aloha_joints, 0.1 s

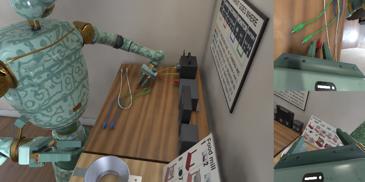R joints -14 39 24 143 -126 46 -60, 418 -272 1167, 87 49 -9, 44 -65 62, 110. L joints 3 61 -8 79 140 -128 -34, 272 454 879, -36 -54 -76, -86 -13 50, 22. Torso joints 393. Base. Camera 744 -469 1632, -38 69 -62, 89 46 -3
[0.056, 1.070, -0.145, 1.379, 2.445, -2.243, -0.588, 0.20, -0.252, 0.679, 0.414, 2.498, -2.204, 0.803, -1.049, 1.00, 0.393, 0.000, 0.000, 0.000]

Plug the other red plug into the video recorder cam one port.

[0.064, 1.042, -0.149, 1.352, 2.409, -2.238, -0.611, 0.20, -0.252, 0.679, 0.413, 2.498, -2.205, 0.803, -1.049, 1.00, 0.393, 0.000, 0.000, 0.000]
